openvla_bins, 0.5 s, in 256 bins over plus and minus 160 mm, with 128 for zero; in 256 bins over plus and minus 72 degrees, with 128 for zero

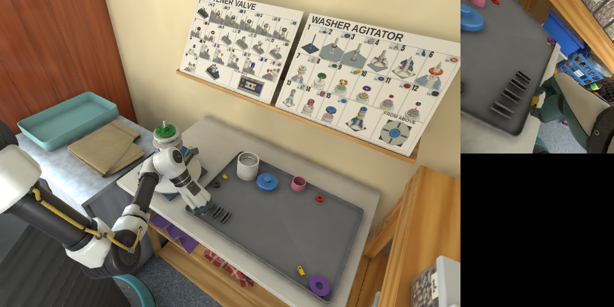R -102 197 898, -4 73 68, 84 40 -38, 11, tips 15 30 124, 16 67 125, 7 44 66, -10 41 59, -21 40 53. Base. Camera 820, 3 -73 -68

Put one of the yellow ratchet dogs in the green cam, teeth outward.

127 120 127 128 125 126 0 128 128 128 128 128 128 128 129 127 127 129 127 128 128 127 128 128 128
